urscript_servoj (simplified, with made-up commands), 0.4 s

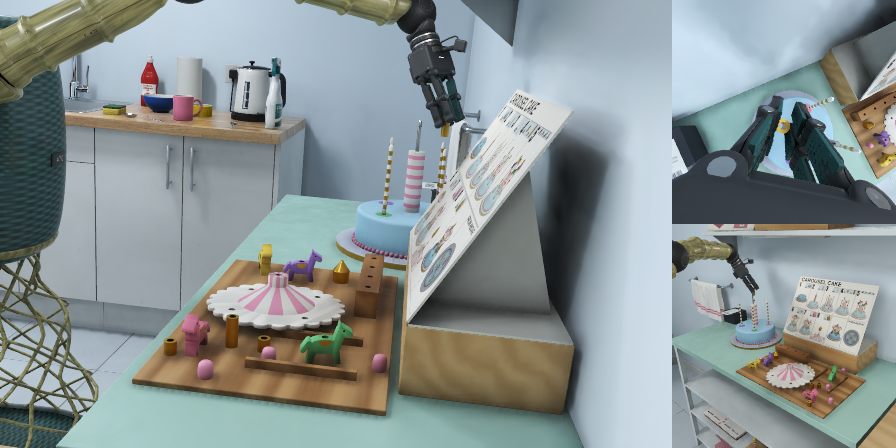R joints 126 -12 26 45 -44 -73 78, 1011 34 1119, 36 -35 -87, -70 -71 -1, 15. Torso joints 534. Base. Camera 852 -1409 1244, -4 97 -25, 100 6 8
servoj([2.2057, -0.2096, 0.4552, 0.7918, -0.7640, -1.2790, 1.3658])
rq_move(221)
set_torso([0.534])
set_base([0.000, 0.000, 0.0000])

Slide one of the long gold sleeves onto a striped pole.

servoj([2.2063, -0.2103, 0.4515, 0.8085, -0.7638, -1.2664, 1.3761])
rq_move(255)
